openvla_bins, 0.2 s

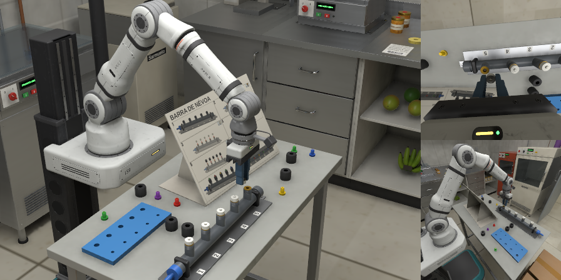R 92 109 1674, 0 89 46, -53 39 -76, 20. Camera 987, -1 -89 -46

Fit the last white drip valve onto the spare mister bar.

136 130 134 128 128 128 35
